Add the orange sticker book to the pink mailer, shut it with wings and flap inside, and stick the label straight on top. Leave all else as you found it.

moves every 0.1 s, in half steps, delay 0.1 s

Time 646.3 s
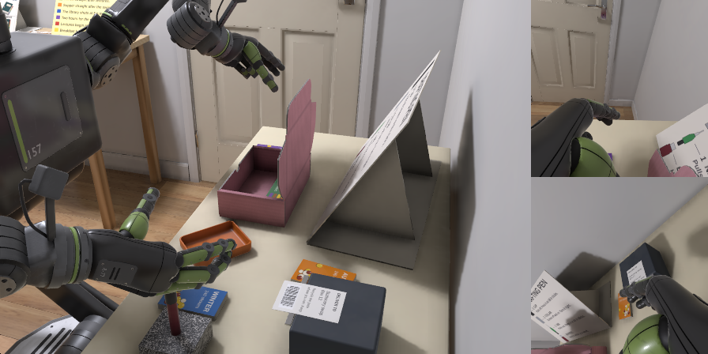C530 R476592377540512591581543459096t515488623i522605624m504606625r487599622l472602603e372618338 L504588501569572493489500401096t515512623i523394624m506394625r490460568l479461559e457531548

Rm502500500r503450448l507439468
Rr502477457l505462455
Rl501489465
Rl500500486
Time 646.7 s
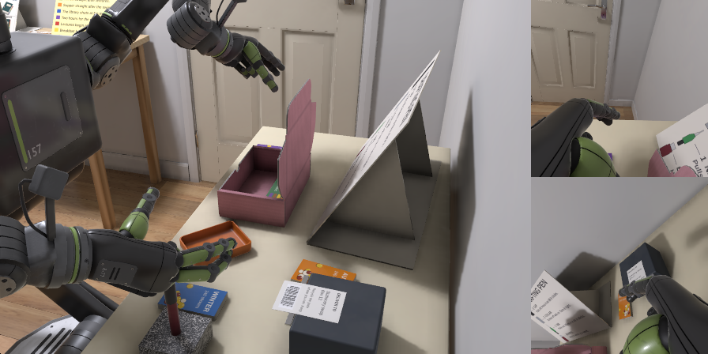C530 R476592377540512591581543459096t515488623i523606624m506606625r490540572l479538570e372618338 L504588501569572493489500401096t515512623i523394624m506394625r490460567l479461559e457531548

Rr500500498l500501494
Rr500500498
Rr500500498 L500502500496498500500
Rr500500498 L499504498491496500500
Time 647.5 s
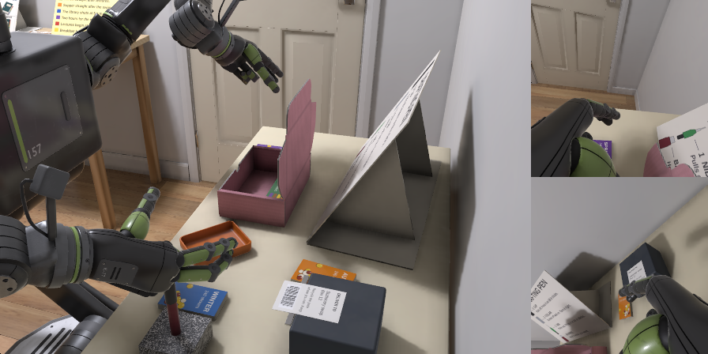C530 R476592377540512591581543459096t515488623i523606624m506606625r490539567l478539560e372618338 L504590499569571487496486401096t515512623i523394624m506394625r490460567l479461559e457532549

Rr500501499 L493514481462478504500e503508505
L491516478455472504500e503508505
L488518475452466506500e504510507
L484518468446462509500e505512506
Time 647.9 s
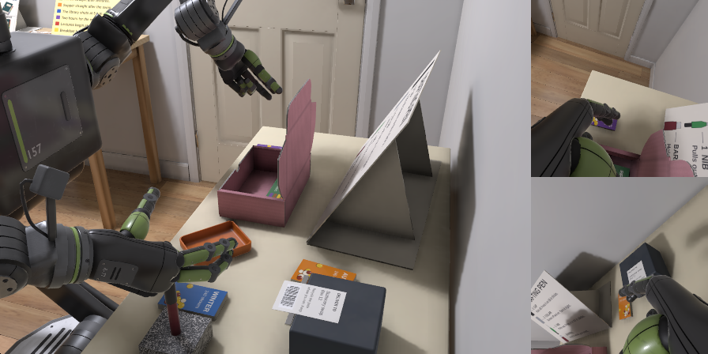C530 R476592377540512591581543459096t515488623i523606624m506606625r490540566l478539560e372618338 L503593494571567480516457411096t515512623i523394624m506394625r490460567l479461559e458533550

L479518459442458513500e506514508
L470522444434452524500e507518510
L457524423425448537500e512526510
L444520401420452551500e516530510
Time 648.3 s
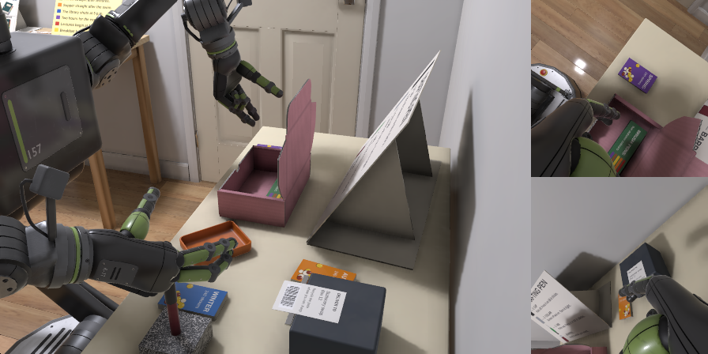C530 R476592377540512591581543459096t515488623i523606624m506606625r490540566l478539560e372618338 L497598483570567474549429450096t515512623i523394624m506394625r490460567l479461559e459536551

L436508385419464558500e520534508
L435490378420474560500e521540510
L443468381422478559500e521542507
L455446386420474560500e520544508
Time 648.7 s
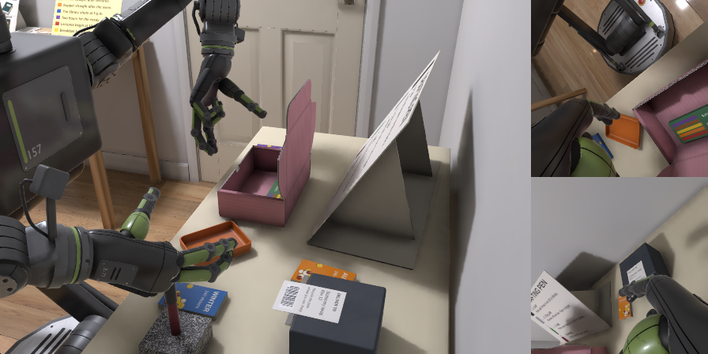C530 R476592377540512591581543459096t515488623i523606624m506606625r490540566l478539560e372618338 L483599456550571450584446508096t515512623i523394624m506394625r490460567l479461559e463543552

L473426397423468561500e518544509
L497412412426462562500e517544507
L522406428431456563500e517546507
L548408449436450565500e514546506
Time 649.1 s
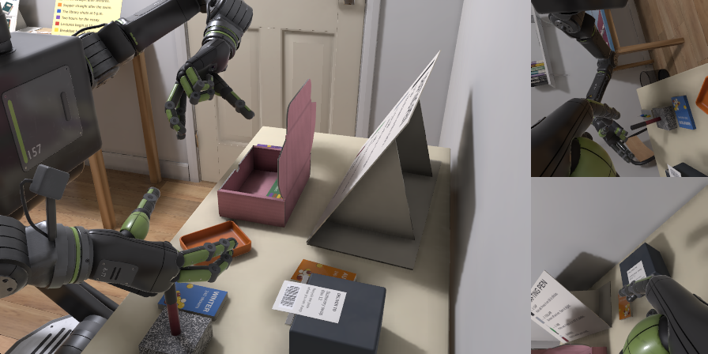C530 R476592377540512591581543459096t515488623i523606624m506606625r490540566l478539560e372618338 L480579432538554425585511551096t515512623i523394624m506394625r490460567l479461559e468553553

L572416469442444567500e513546507
L589430489448442566500e511546508
L599442506454440565500
L602452525460440563500
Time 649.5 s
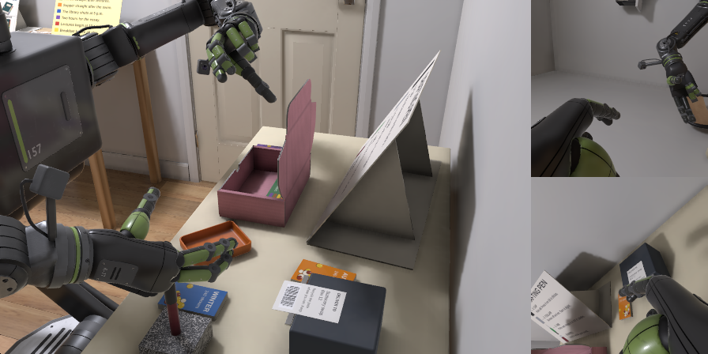C530 R476592377540512591581543459096t515488623i523606624m506606625r490540566l478539560e372618338 L496565428545546423546562564096t515512623i523394624m506394625r490460567l479461559e470559554

L596458539464444558500e504542509
L582466548470448555500e504544509
L571478556476452555500e502536508
L557488561481456552500e499528507
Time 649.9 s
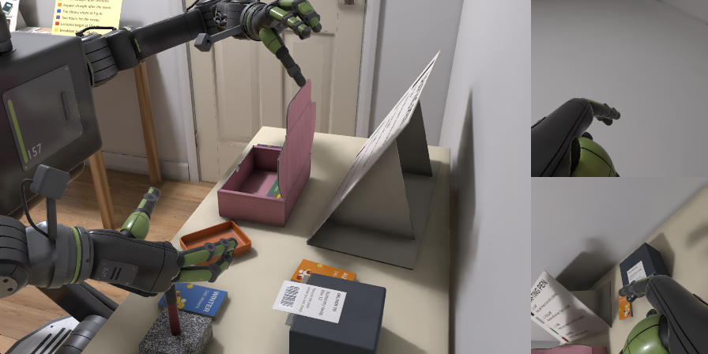C530 R476592377540512591581543459096t515488623i523606624m506606625r490540566l478539560e372618338 L516557437553551432486584552096t515512623i523394624m506394625r490460567l479461559e471567556

L541502560489462550500e499526507
L529514557493468548500e499528507
L515520553496476547500e497522508
L504526549500480545500e496516509
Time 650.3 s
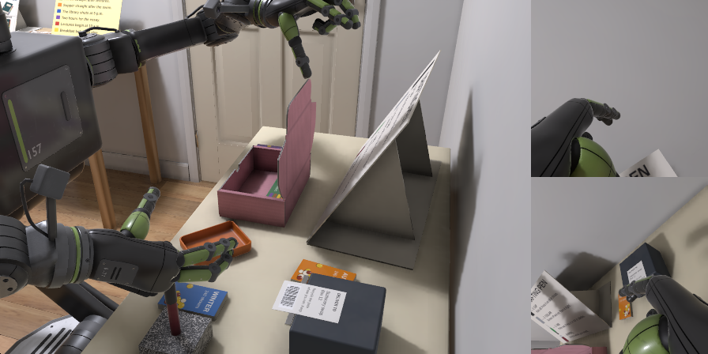C530 R476592377540512591581543459096t515488623i523606624m506606625r490540566l478539560e372618338 L524560450547565441444574536096t515512623i523394624m506394625r490460567l479461559e470573557

L494528546503484541500e496516506
L486526538505488538500e498516505
L483524533505492533500e497508504
L482522527505496529500e496508506
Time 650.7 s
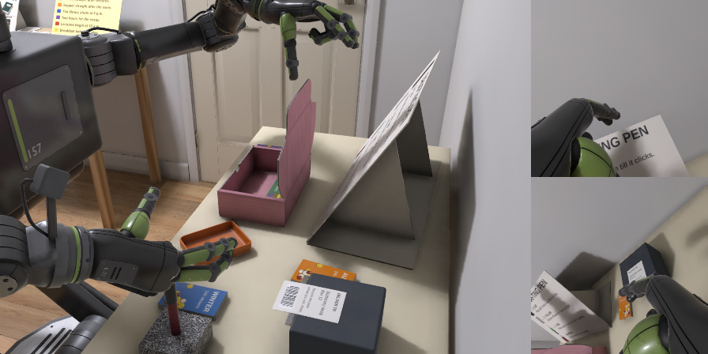C530 R476592377540512591581543459096t515488623i523606624m506606625r490540566l478539560e372618338 L522567460529579447419550530096t515512623i523394624m506394625r490460567l479461559e469577559

L481518525504498525500e497510504
L481514521504498521500e497506504
L485510514504498513500e499506503
L488504508502500508500
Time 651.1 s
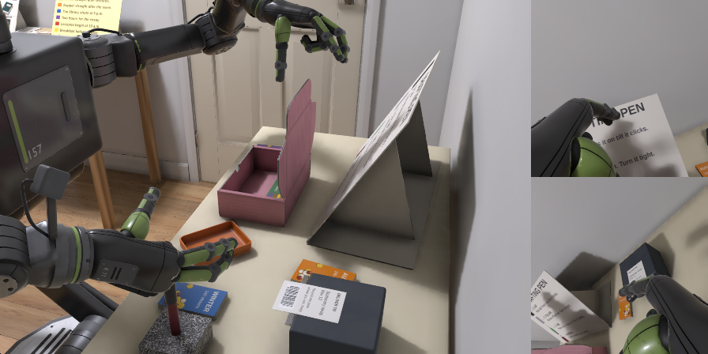C530 R476592377540512591581543459096t515488623i523606624m506606625r490540566l478539560e372618338 L518571464518584449412537530096t515512623i523394624m506394625r490460567l479461559e469578560

L493502504
L497498504501500502500
hold
hold
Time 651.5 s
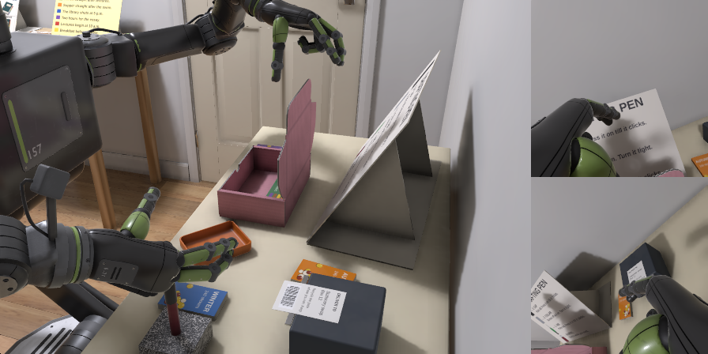C530 R476592377540512591581543459096t515488623i523606624m506606625r490540566l478539560e372618338 L517572465516585450411534530096t515512623i523394624m506394625r490460567l479461559e468579561

hold
hold
hold
L498496501
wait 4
R500494504504500500500
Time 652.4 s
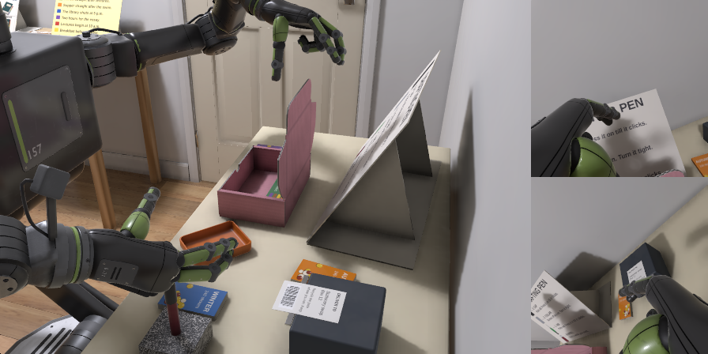C530 R476592377540512591581543459096t515488623i523606624m506606625r490540566l478539560e372618338 L517571465516585450411534530096t515512623i523394624m506394625r490460567l479461559e469578560

R504486512513500498500e505502502
R509476518523498497500e510504502
R514464524537498497500e515506504
R517456530549498500500e519508506
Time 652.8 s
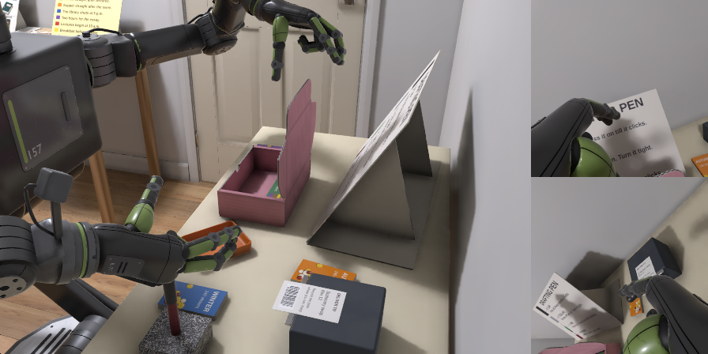C530 R478587380539495592581549468096t515488623i523606624m506606625r490540566l478539560e375619339 L517571465516585450411534530096t515512623i523394624m506394625r490460567l479461559e469579560

R521446532559496502500e524510508
R522438531569494504500e531510509
R527432527578492508500e537510511
R529428523589490512500e540510513
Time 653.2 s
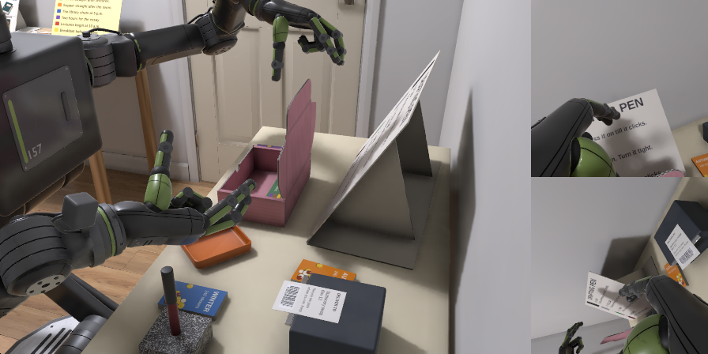C530 R482575386536458583581559495096t515488623i523606624m506606625r490540566l478539560e379621340 L517571465516585450411534530096t515512623i523394624m506394625r490460567l479461559e469578560

R535428516596486517500e543510514
R539436507603482522500e548508516
R547446501609478531500e552506519
R557462498613476538500e555502520
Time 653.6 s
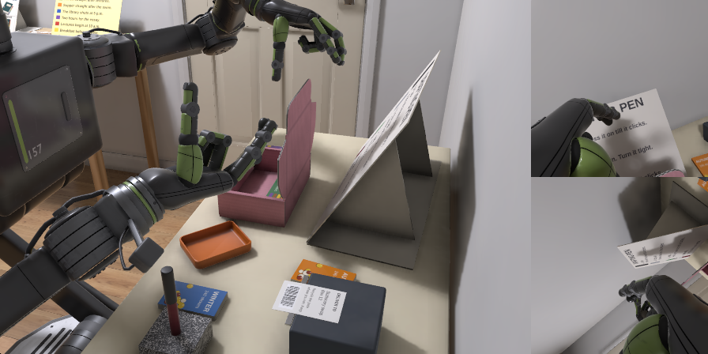C530 R491559387539416539569554548096t515488623i523606624m506606625r490540566l478539560e389623343 L517571465516585450411534530096t515512623i523394624m506394625r490460567l479461559e469578560

R567480500615472543500e558498522
R573502508615470548500
R580524521616468554500
R580548536614468559500
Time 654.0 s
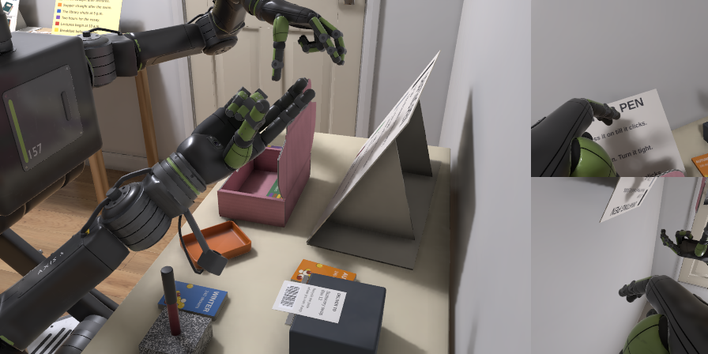C530 R508557386566428477541509591096t515488623i523606624m506606625r490540566l478539560e402622348 L517571465516585450411534530096t515512623i523394624m506394625r490460567l479461559e469578560

R576570554610472564500e562482530
R569588571606476570500e561474528
R553600583601482573500e561470528
R537604584590492573500e559464529
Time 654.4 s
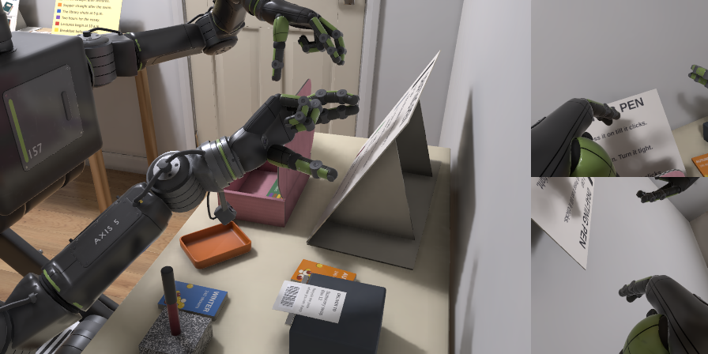C530 R525576398592499461534451581096t515488623i523606624m506606625r490540566l478539560e415619355 L517571465516585450411534530096t515512623i523394624m506394625r490460567l479461559e468578560

R528596569579504573500e557452525
R520582544570518573500e555436522
R507568523561528568500e549428518
R495554512552536564500e545424518
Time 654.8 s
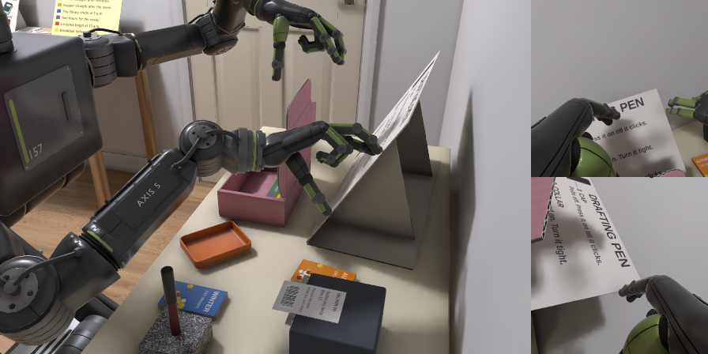C530 R531601412568570475573443538096t515488623i523606624m506606625r490540566l478539560e430605362 L517571465516585450411534530096t515512623i523394624m506394625r490460567l479461559e468578560

R484546504542542557500e538426519
R474536497535544552500e532432520
R468522494527546545500e525436519
R464512491519544538500e521440519
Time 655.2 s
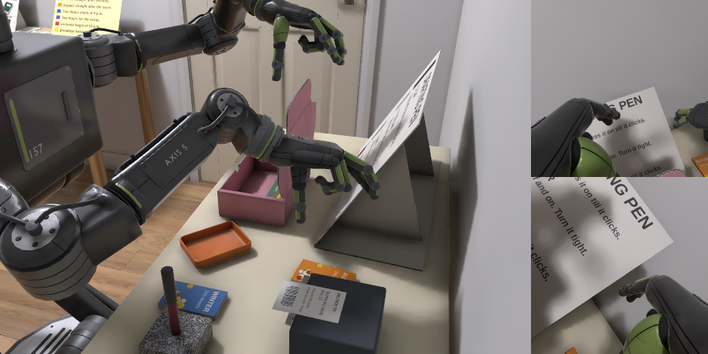C530 R526610413532593482595468503096t515488623i523606624m506606625r490540566l478539560e436594365 L517571465516585450411534530096t515512623i523394624m506394625r490460567l479461559e468578560

R463504489513542531500e519442520
R465500488509538527500e513450516
R469496487506534521500e511462517 Le500500500
R474490488504528516500e507468514
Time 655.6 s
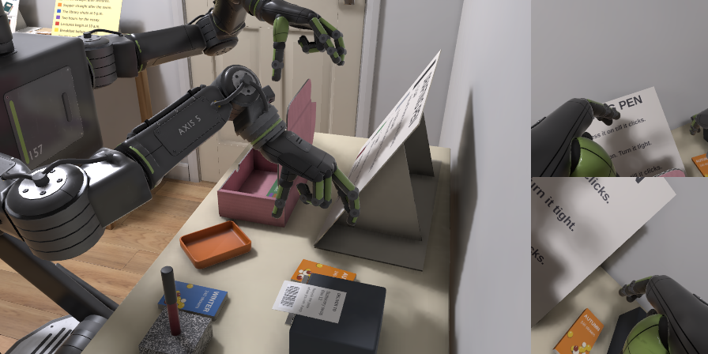C530 R517612411505599486595491471096t515488623i523606624m506606625r490540566l478539560e439582368 L517571465516585450411534530096t515512623i523394624m506394625r490460567l479461559e469579560

R479494493501520511500e505478511
R486492494499514507500e504484509
R492494497e503490505
R495500498501502502500
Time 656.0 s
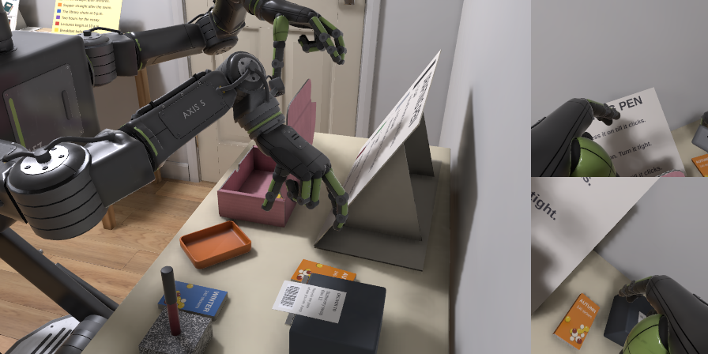C530 R513610410496599486591498458096t515488623i523606624m506606625r490540566l478539560e441576371 L517571465516585450411534530096t515512623i523394624m506394625r490460567l479461559e468578561

hold
hold
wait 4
R496496497
hold
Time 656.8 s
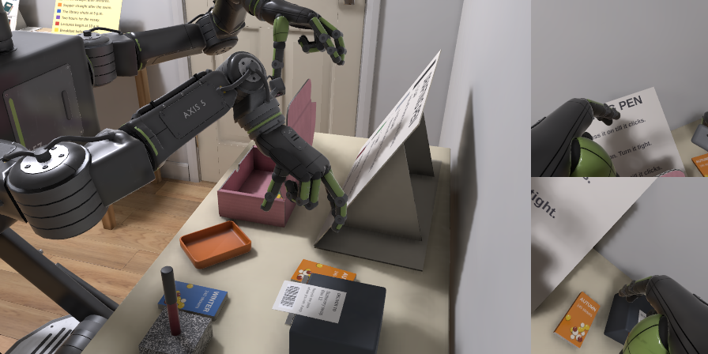C530 R513610409495599487590499457096t515488623i523606624m506606625r490540566l478539560e441576371 L517571465516585450411534530096t515512623i523394624m506394625r490460567l479461559e469578560

hold
R497498499
R498500496 Lt500496501i500506501m500505500
R504506480 Lt500488501i500515501m500512500
R511518463 Li500514501m500512500
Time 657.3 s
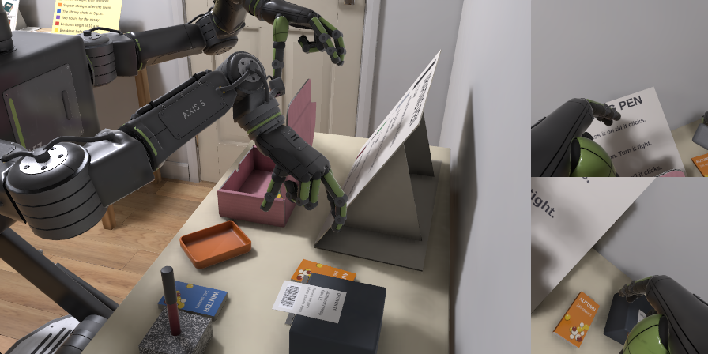C530 R513611409496599487591498458096t515488623i523606624m506606625r490540566l478539560e440576370 L517571465516585450411534530096t515510624i523399625m506397625r490460567l479461559e469578560

R519542466 L496498497t500487500i501511500m500512500
R526566480 Lt500488500i501511500m500512500
R525576501 Lt500487500i500511500m500512500
R522572513499498498500 L496498500t500487500i500511500m500512500
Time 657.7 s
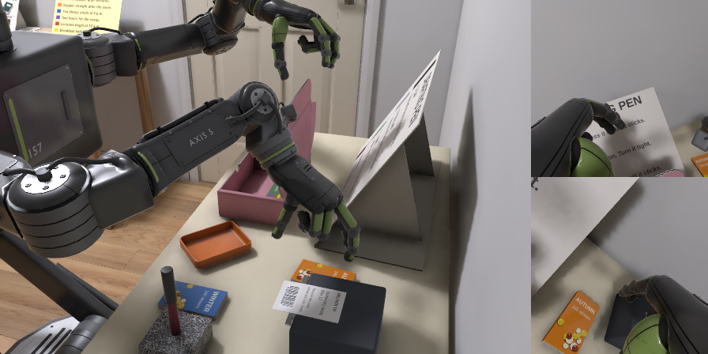C530 R518622403495599487590499457096t515488623i523606624m506606625r490540566l478539560e440581369 L517571465516585450411534530063t515493624i524416626m506413625r490460567l479461559e469578560

R519562515 Lt500489500i500511500m500512500
R513550513499500498500e507518519 L496496497502500499500t500491500i500505500m500507500
R505526506e506508513 Lt500498500i500504500m500505500
R501506502 Lt500498500m500503500
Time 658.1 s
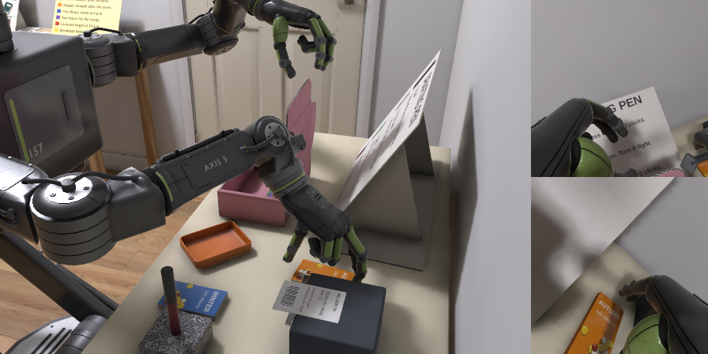C530 R522635406495599486591498458096t515488623i523606624m506606625r490540566l478539560e442588374 L517571465516585450411534530039t515480624i524427626m506426625r490460567l479461559e469578560

Li500502500m500501500
Lt500493499i499505499m500503499r500499498l500500499
Lt500499500i500501500m500501500r500500499l500500501
Lt500499500i500499500l500500501
hold
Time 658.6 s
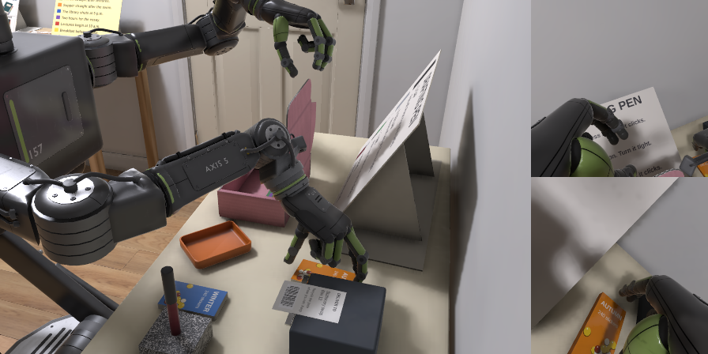C530 R522635406496599486591498458096t515488623i523606624m506606625r490540566l478539560e442588374 L517571465516585450411534530032t515477624i523430625m506429625r490460566l479461559e469578560

L496498497
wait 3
R497500499
R500504500
R502506504
R500506504
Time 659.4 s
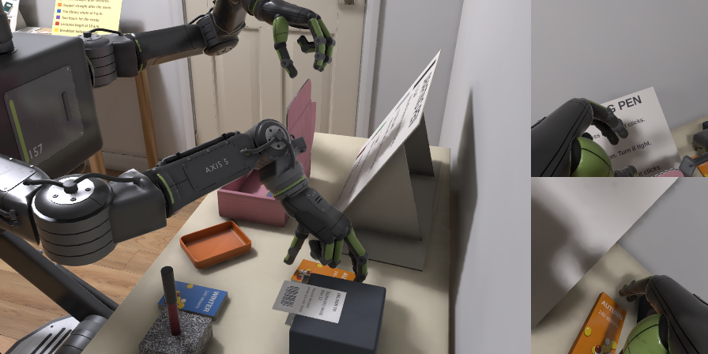C530 R523635406496599486591498458096t515488623i523606624m506606625r490540566l478539560e442589374 L517571465516585450411534530033t515477624i524429625m506429625r490460566l479461560e469578560

R499506503
R499508503
R499508503502502499500
R498508501
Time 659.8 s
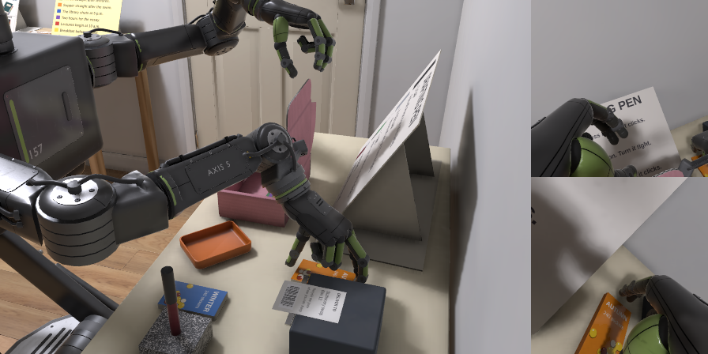C530 R523637407496599486591498458096t515488623i523606624m506606625r490540566l478539560e442590375 L517571465516585450411534530033t515477624i524429625m506429625r490460566l479461560e469578560

R499508498500500500500
R499508498
R497508499
R497508499
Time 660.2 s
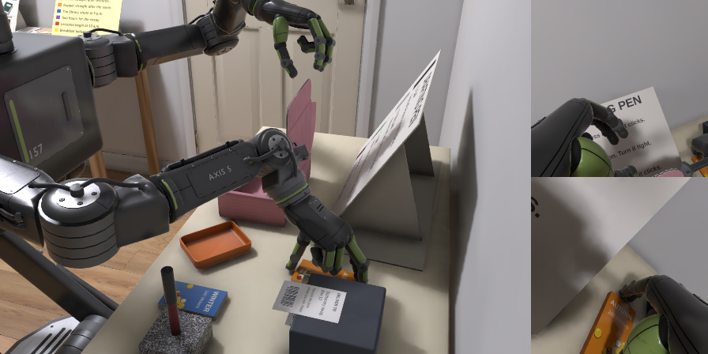C530 R523640407496599486590498457096t515488623i523606624m506606625r490540566l478539560e442591376 L517571465516585450411534530033t515477624i524429625m506429625r490460566l479461560e469578560

R497508499
R497498499
hold
hold
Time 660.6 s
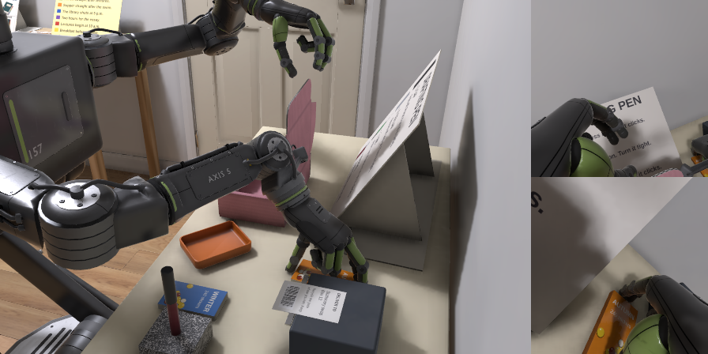C530 R523640408496599486590498457096t515488623i523606624m506606625r490540566l478539560e442592376 L517571465516585450411534530033t515477624i524429625m506429625r490460566l479461560e469578560

hold
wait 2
Rt500504501i500496501m500496500
R497498499t500512501i500486501m500488500
Rm500488500
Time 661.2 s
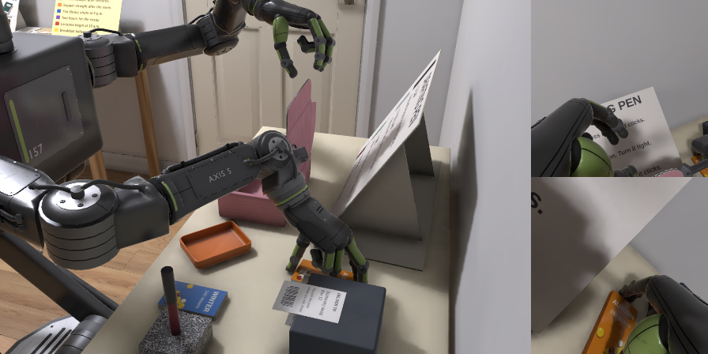C530 R523640408496599486590498457096t515489623i523603625m506604625r490540566l478539560e442591376 L517571465516585450411534530033t515477624i524429625m506429625r490460566l479461560e469578560

Rt500503501i501498500m500496500
Rt500508502i500499501m500500501r500500499l501500499
Rt501516503i500495502m500497500r500500497l501500497
R497498499t501522503i500491502m500493500
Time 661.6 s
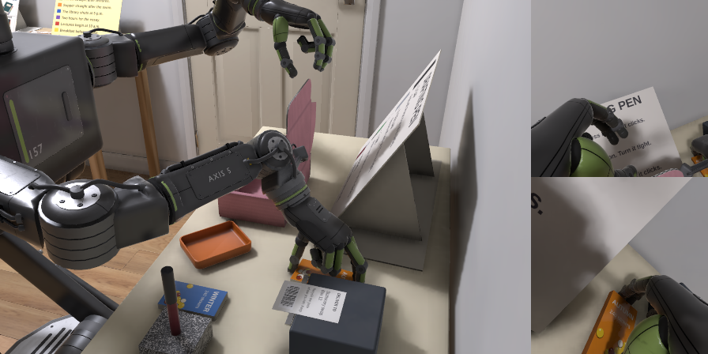C530 R523640408496599486590498457093t515493624i523600625m506600626r490540566l479539559e442591376 L517571465516585450411534530033t515477624i524429625m506429625r490460566l479461560e469578560

R499482498t501520503r500500497l501500497
R499460498t501520502i499489502m500491500r500500497l501500497
R495440498499498498500i499488502
R490432498499494498500t501519502r500500497l500500498
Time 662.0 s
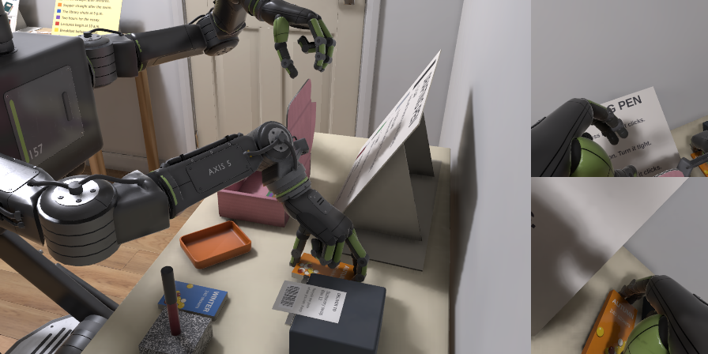C530 R523633408496599486591498458090t515495624i524600625m506600625r490540562l479539555e442588375 L517571465516585450411534530033t515477624i524429625m506429625r490460566l479461560e469578560

R481440494499484498500r500500497l500500498
R469456491496472497500
R463474489494466496500r500501497l500501498
R461482488494466496500e467490447
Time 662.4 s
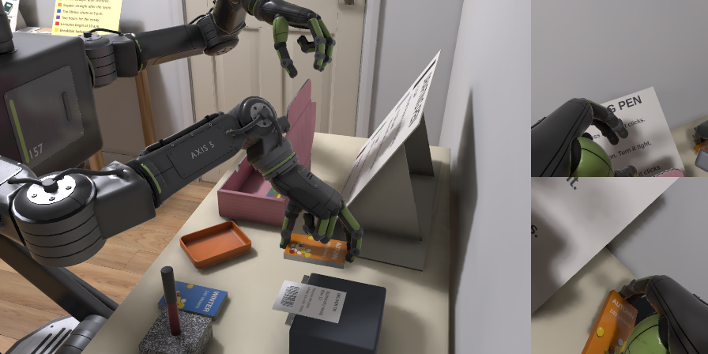C530 R519624406500599484596495472090t515495624i524600625m506600625r490540559l479539553e440585369 L517571465516585450411534530033t515477624i524429625m506429625r490460566l479461560e469578560

R460486491496466497500
R460488491496466497500
R462488490496466497500r500501499l500501499
R461488488496466497500
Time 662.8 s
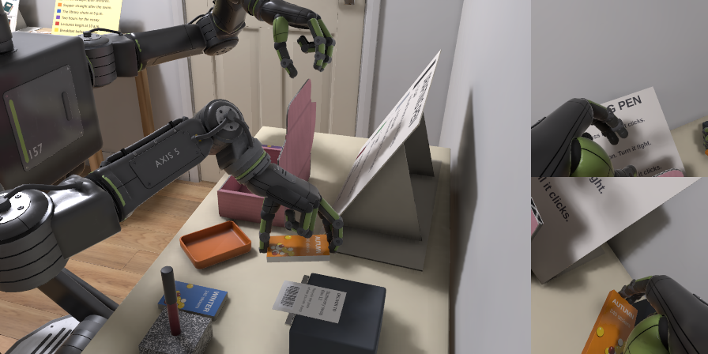C530 R510621404509598481600492501090t515495624i524600625m506600625r490541557l478540552e430584355 L517571465516585450411534530033t515477624i524429625m506429625r490460566l479461560e469578560

R461488488496466496500
R461488488496466496500r499501499
R461486488495466498500
R461486488495466498500
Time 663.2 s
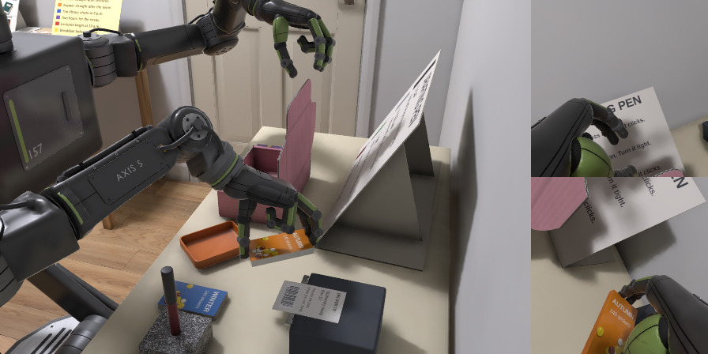C530 R503619402516597480597489524090t515495624i524600625m506600625r490542556l478541551e423584348 L517571465516585450411534530033t515477624i524429625m506429625r490460566l479461560e469578560

R462486490496466496500
R462488490496466496500e455492469
R461488488496466497500e454492471
R461486488496466497500e453496472
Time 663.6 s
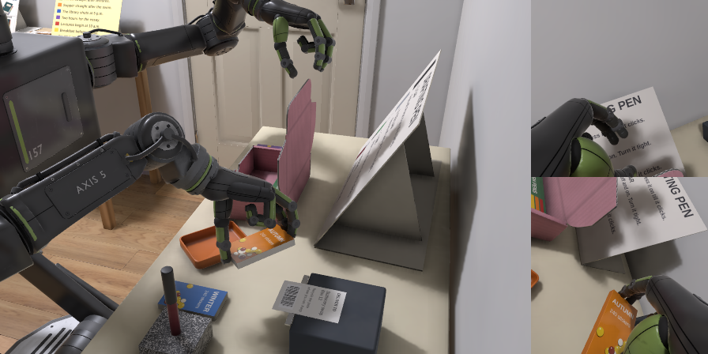C530 R495617400524595481587488548090t515495624i524600625m506600625r490542556l478541551e414583341 L517572465516585450411534530033t515477624i524429625m506429625r490460566l479461560e469579560

R466486490496468497500e460492478
R469492491496472497500
R479492495497482499500
R492494497
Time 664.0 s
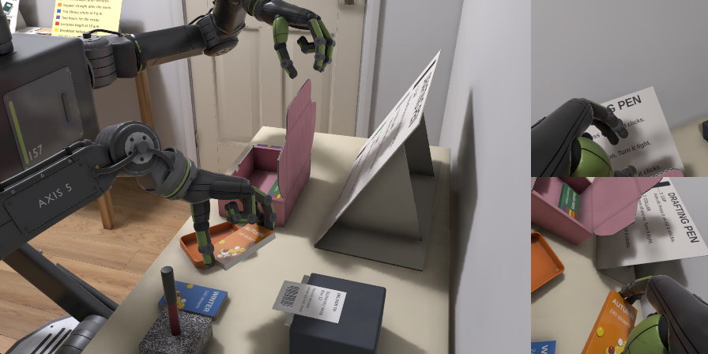C530 R489615397530594484574488567090t515495624i524600625m506600625r490542556l478541551e404582336 L517571465516585450411534530033t515477624i524429625m506429625r490460566l479461560e469579560

R499498498500500500500
hold
R498498501
B497504500
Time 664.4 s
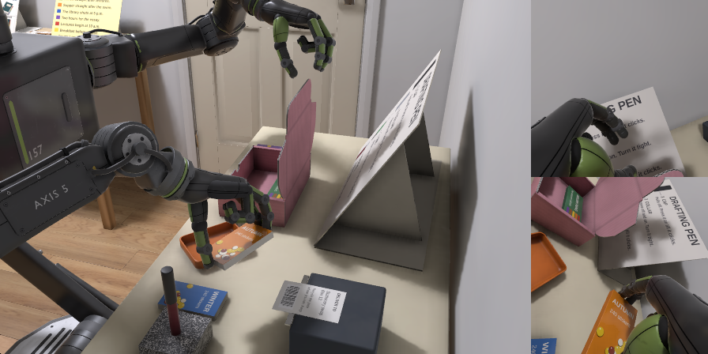C530 R488614397530594484573488567090t515495624i524600625m506600625r490542556l478541551e403582336 L517571465516585450411534530033t515477624i524429625m506429625r490460566l479461560e469579560

B491514500
B483526501
B476535502
B471543502
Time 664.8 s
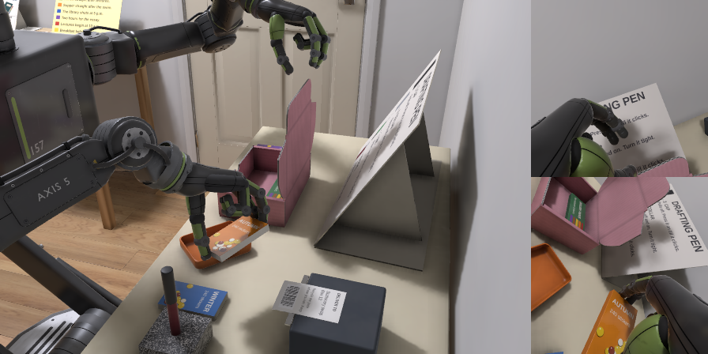C530 R486615405530594485573488567090t515495624i524600625m506600625r490542556l478541551e402582342 L515571473516586451411534530033t515477624i524429625m506429625r490460566l479461560e467579567

B468549502
B466552502
B466551502
B468547501
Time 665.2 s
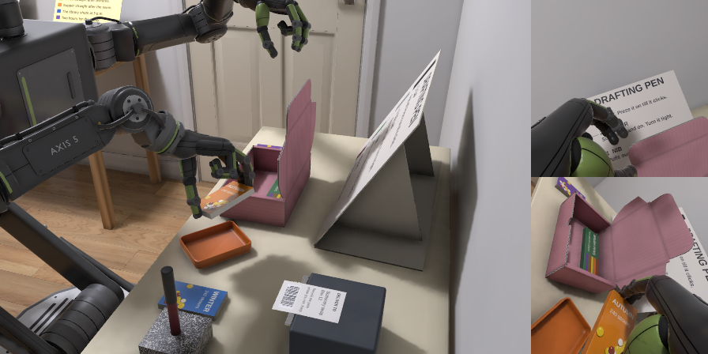C530 R480614432530594484572488568090t515495624i524600625m506600625r490542556l478541551e396582366 L508571500516585451411534530033t515477624i524429625m506429625r490460566l479461560e460579591

B472542501
B477535501
B483525501
B491513501
